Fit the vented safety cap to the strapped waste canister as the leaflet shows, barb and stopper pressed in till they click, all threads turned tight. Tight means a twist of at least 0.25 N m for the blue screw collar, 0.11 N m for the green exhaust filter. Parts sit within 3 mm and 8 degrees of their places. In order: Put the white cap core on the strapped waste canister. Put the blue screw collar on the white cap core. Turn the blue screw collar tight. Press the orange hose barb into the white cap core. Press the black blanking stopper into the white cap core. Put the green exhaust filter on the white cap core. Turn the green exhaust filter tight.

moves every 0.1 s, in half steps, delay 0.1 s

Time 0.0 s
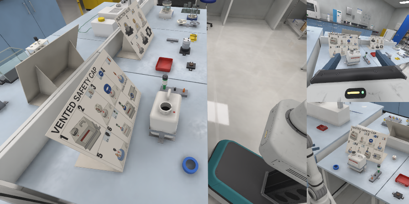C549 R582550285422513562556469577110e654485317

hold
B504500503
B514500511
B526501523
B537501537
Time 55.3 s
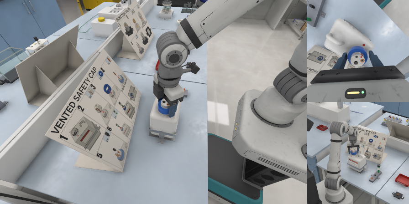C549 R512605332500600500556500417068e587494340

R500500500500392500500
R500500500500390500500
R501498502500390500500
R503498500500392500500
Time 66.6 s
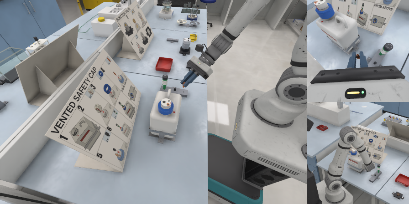C549 R533612373436568464451500587011e604490366

R484430410495478504500
R487436403495472506500
R488444398495472506500
R488448398496478505500
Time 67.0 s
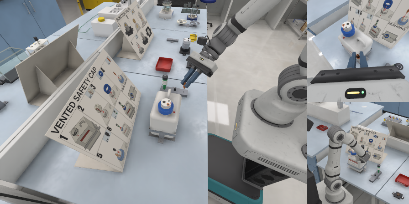C549 R530597355441566455439500579011e615486353

R485456407
R484466420498500501500
R485478442498508501500
R487486462500510500500
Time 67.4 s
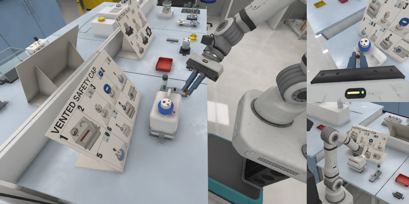C549 R528588335444565449432500574011e623485346

R492494481
hold
hold
hold
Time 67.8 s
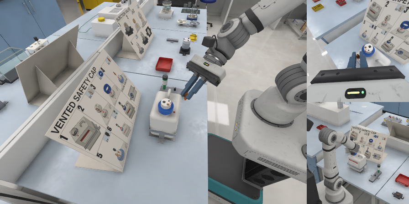C549 R526587330442565451436500577011e626485345

hold
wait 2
R480502497
R458504493
R443506492
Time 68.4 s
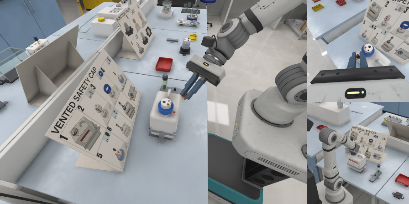C549 R525587330441565451436500577011e624485346

R444504494
R455504496
R468508496
R483512497
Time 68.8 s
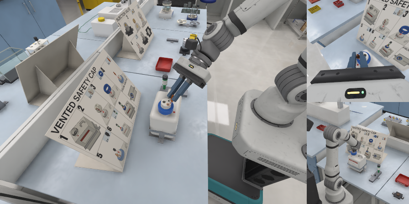C549 R513588328442565451436500577011e612486347

R493514500
R500516500
R500516500
hold
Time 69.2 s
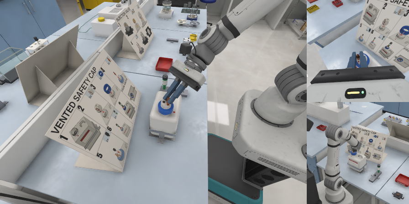C549 R511591328442565451436500577011e609487348

hold
R500500500
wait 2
R500504500
R500508500
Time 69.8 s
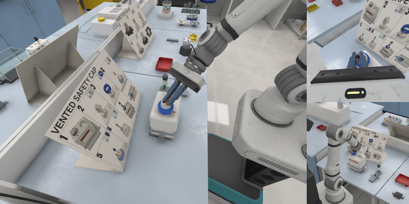C549 R511592328441565451436500577011e608487348

R500510500
R500514500
R500520500
R500522500
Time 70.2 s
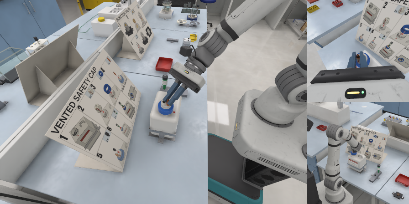C549 R511592328441563450436500577011e608487348

hold
R499522498
R499520498
hold
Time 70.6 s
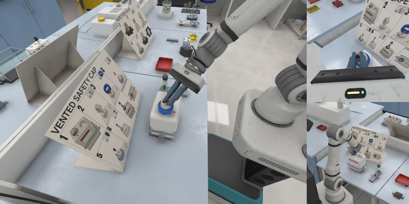C549 R511593328440563450436499577011e607487348

hold
R499512498
R499506498
R499502498
R499496498
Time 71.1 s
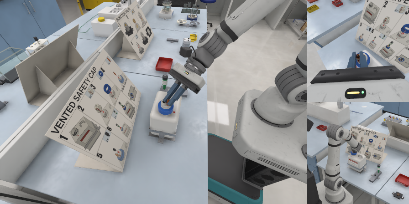C549 R511593328441564451436500577011e607487348

hold
hold
R499494498500500500511
hold
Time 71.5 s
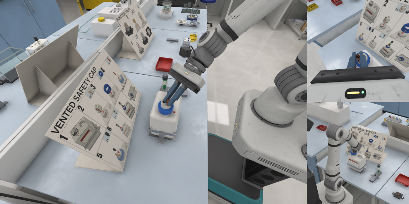C549 R511593328442565451436500577011e608487348

hold
hold
hold
hold
